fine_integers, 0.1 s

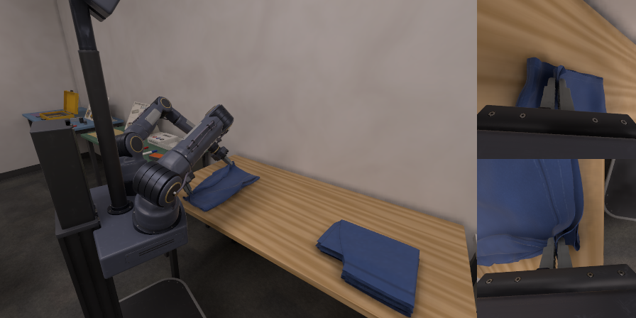R 303 132 838, 36 9 -93, -92 -14 -37, 3. L 661 292 852, 60 -33 -73, 22 -81 54, 4. Base. Camera -116 -848 1458, 55 74 -38, 81 -59 2
30255,13179,83826,-21410,18217,-3138,333,66104,29208,85220,24881,5278,7693,447,0,0,0

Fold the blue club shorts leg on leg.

30204,13230,83265,-22136,17452,-3260,0,65985,29559,84485,24542,5426,7728,0,2,5,-1
